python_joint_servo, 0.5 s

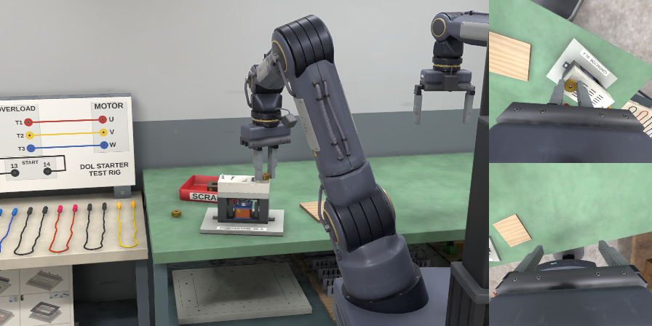R joints -40 25 -15 74 -12 91 27, 450 -76 238, 0 0 -100, 0 -100 0, 110. L joints 8 1 -7 104 -21 70 -161, 359 364 127, 0 0 -100, -47 88 0, 23. Torso joints 437. Base. Camera -1059 454 577, 96 -3 -29, -3 -100 0
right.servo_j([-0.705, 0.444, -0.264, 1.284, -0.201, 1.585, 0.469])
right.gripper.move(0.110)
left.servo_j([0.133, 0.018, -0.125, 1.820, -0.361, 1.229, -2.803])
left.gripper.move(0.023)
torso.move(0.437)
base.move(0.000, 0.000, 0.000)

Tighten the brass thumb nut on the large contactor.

left.servo_j([0.127, 0.020, -0.131, 1.817, -0.358, 1.233, -2.205])
left.gripper.move(0.038)
